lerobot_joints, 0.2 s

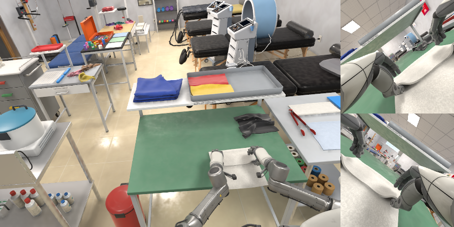R joints 30 15 -48 87 -29 -51 68, 724 -20 38, 55 7 -83, 82 11 56, 36, tips 14 25 134, 25 76 135, 7 77 136, -11 77 132. L joints 26 36 -46 94 -18 -36 69, 733 175 39, 55 -12 -83, -81 18 -56, 36, tips 14 -24 134, 25 -77 135, 6 -77 135, -11 -77 131. Torso joints 681. Base. Camera -148 423 1028, 82 0 -57, -7 -99 -10
{"right_j1.pos": 29.7, "right_j2.pos": 15.1, "right_j3.pos": -48.1, "right_j4.pos": 87.1, "right_j5.pos": -29.2, "right_j6.pos": -51.0, "right_j7.pos": 67.5, "right_grip.pos": 34, "right_thumb_x.pos": 14.3, "right_thumb_y.pos": 24.8, "right_thumb_z.pos": 134.1, "right_index_x.pos": 24.6, "right_index_y.pos": 76.4, "right_index_z.pos": 135.0, "right_middle_x.pos": 6.6, "right_middle_y.pos": 76.8, "right_middle_z.pos": 135.5, "right_ring_x.pos": -11.2, "right_ring_y.pos": 76.9, "right_ring_z.pos": 131.5, "left_j1.pos": 26.4, "left_j2.pos": 36.4, "left_j3.pos": -45.8, "left_j4.pos": 93.6, "left_j5.pos": -18.1, "left_j6.pos": -35.5, "left_j7.pos": 68.9, "left_grip.pos": 35, "left_thumb_x.pos": 14.3, "left_thumb_y.pos": -24.4, "left_thumb_z.pos": 133.9, "left_index_x.pos": 24.8, "left_index_y.pos": -76.6, "left_index_z.pos": 135.4, "left_middle_x.pos": 6.2, "left_middle_y.pos": -76.8, "left_middle_z.pos": 135.1, "left_ring_x.pos": -11.4, "left_ring_y.pos": -77.1, "left_ring_z.pos": 131.3, "t1.pos": 680.9, "forward.pos": 0.0, "left.pos": 0.0, "turn_left.pos": 0.0}

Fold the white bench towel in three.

{"right_j1.pos": 29.5, "right_j2.pos": 15.4, "right_j3.pos": -48.4, "right_j4.pos": 87.8, "right_j5.pos": -29.2, "right_j6.pos": -51.5, "right_j7.pos": 67.6, "right_grip.pos": 34, "right_thumb_x.pos": 14.2, "right_thumb_y.pos": 24.9, "right_thumb_z.pos": 134.1, "right_index_x.pos": 24.6, "right_index_y.pos": 76.4, "right_index_z.pos": 135.0, "right_middle_x.pos": 6.0, "right_middle_y.pos": 77.5, "right_middle_z.pos": 134.9, "right_ring_x.pos": -11.1, "right_ring_y.pos": 76.8, "right_ring_z.pos": 131.5, "left_j1.pos": 26.1, "left_j2.pos": 36.7, "left_j3.pos": -45.8, "left_j4.pos": 94.3, "left_j5.pos": -18.1, "left_j6.pos": -35.9, "left_j7.pos": 68.9, "left_grip.pos": 35, "left_thumb_x.pos": 14.1, "left_thumb_y.pos": -24.6, "left_thumb_z.pos": 133.9, "left_index_x.pos": 24.8, "left_index_y.pos": -76.4, "left_index_z.pos": 135.3, "left_middle_x.pos": 7.1, "left_middle_y.pos": -77.5, "left_middle_z.pos": 135.1, "left_ring_x.pos": -11.3, "left_ring_y.pos": -76.9, "left_ring_z.pos": 131.2, "t1.pos": 680.9, "forward.pos": -0.1, "left.pos": -0.1, "turn_left.pos": 0.0}
